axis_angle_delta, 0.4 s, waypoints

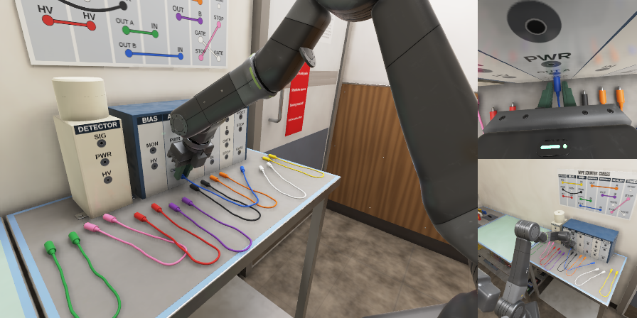R 488 -520 48, 32 -39 -86, -78 -62 0, 18. Base. Camera 449 134 345, -18 -92 -36, -98 18 3

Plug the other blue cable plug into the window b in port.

position: -0.3 0.3 0.3; rotation: 0.77 0.55 -0.33 0.1; gripper: 2.8
base: 0.0 0.0 0.0
